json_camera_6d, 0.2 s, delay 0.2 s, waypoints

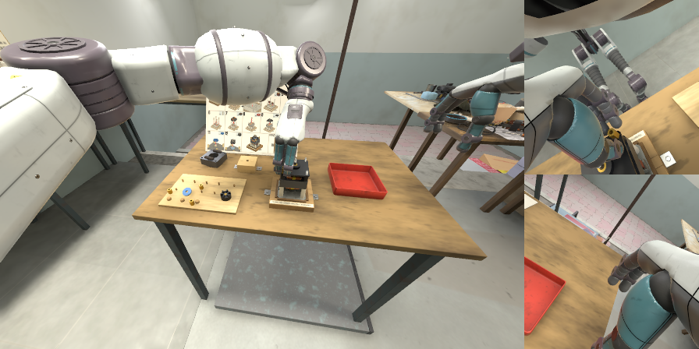R 489 -105 459, 0 79 61, 13 -60 79, 90, tips 22 3 153, 34 113 155, 9 113 154. L 61 -26 486, -1 79 62, 16 -61 78, 16, tips 21 -40 154, 34 -76 154, 9 -76 155. Base. Head 4 38. Camera 418, 0 -79 -61
{"right": {"position": [0.489, -0.105, 0.459], "rotation": [-0.992, -0.076, 0.101, 0.127, -0.602, 0.788], "gripper": 0.090, "thumb": [0.022, 0.003, 0.153], "index": [0.034, 0.113, 0.155], "middle": [0.009, 0.113, 0.154]}, "left": {"position": [0.061, -0.026, 0.486], "rotation": [-0.987, -0.110, 0.120, 0.162, -0.608, 0.777], "gripper": 0.016, "thumb": [0.021, -0.040, 0.154], "index": [0.034, -0.076, 0.154], "middle": [0.009, -0.076, 0.155]}, "base": [0.000, 0.000, 0.000], "head": [0.075, 0.661]}

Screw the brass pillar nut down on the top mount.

{"right": {"position": [0.487, -0.105, 0.457], "rotation": [-0.991, -0.079, 0.108, 0.134, -0.612, 0.779], "gripper": 0.090, "thumb": [0.022, 0.003, 0.153], "index": [0.034, 0.114, 0.155], "middle": [0.009, 0.113, 0.154]}, "left": {"position": [0.056, -0.025, 0.484], "rotation": [-0.729, 0.421, -0.539, -0.684, -0.449, 0.575], "gripper": 0.015, "thumb": [0.021, -0.039, 0.153], "index": [0.034, -0.076, 0.154], "middle": [0.009, -0.076, 0.155]}, "base": [0.000, 0.000, 0.000], "head": [0.074, 0.661]}
